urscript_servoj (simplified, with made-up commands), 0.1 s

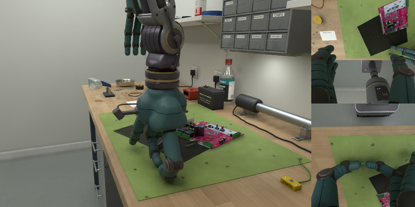R joints -4 52 -12 107 -23 21 -72, 638 -199 5, 0 4 -100, 2 100 4, 16, tips 0 -24 208, 37 164 207, 0 21 210, -37 164 207. L joints -8 34 -8 92 -19 56 102, 721 221 301, 0 0 -100, 0 -100 0, 202, tips 0 120 232, 37 -117 234, 0 -117 234, -37 -117 234. Torso joints 260. Camera 420 -761 353, 33 91 -26, 94 -34 0
right: servoj([-0.0651, 0.9130, -0.2158, 1.8652, -0.4002, 0.3727, -1.2491])
right: rq_move(234)
right: set_thumb([0.000, -0.024, 0.208])
right: set_index([0.037, 0.164, 0.207])
right: set_middle([0.000, 0.021, 0.210])
right: set_ring([-0.037, 0.164, 0.207])
left: servoj([-0.1405, 0.5914, -0.1372, 1.6074, -0.3317, 0.9792, 1.7871])
left: rq_move(0)
left: set_thumb([0.000, 0.120, 0.232])
left: set_index([0.037, -0.117, 0.234])
left: set_middle([0.000, -0.117, 0.234])
left: set_ring([-0.037, -0.117, 0.234])
set_torso([0.260])

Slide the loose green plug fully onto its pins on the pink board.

right: servoj([-0.0631, 0.9190, -0.2170, 1.8640, -0.4019, 0.3660, -1.2486])
right: set_index([0.037, 0.164, 0.206])
right: set_middle([0.000, 0.022, 0.211])
right: set_ring([-0.037, 0.164, 0.206])
